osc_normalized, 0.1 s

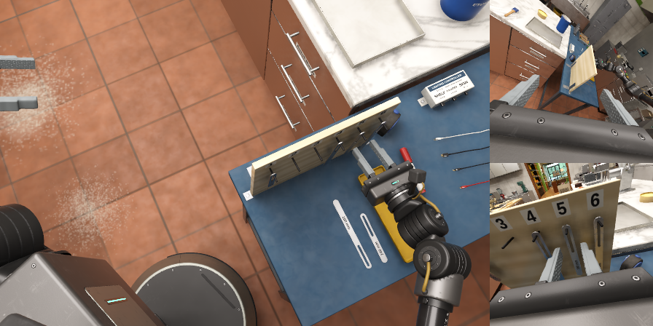R 685 -38 224, 33 91 -26, 94 -35 0, 34. L 264 476 444, 77 -51 -39, -36 -84 41, 110. Base. Camera 295 -36 1122, 19 19 -96, 70 -71 0

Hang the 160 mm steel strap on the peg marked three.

[0.014, 0.038, -0.011, 0.000, 0.000, 0.000, 0.39, 0.000, 0.000, 0.000, 0.000, 0.000, 0.000, -1.00, 0.000, 0.000, 0.000]
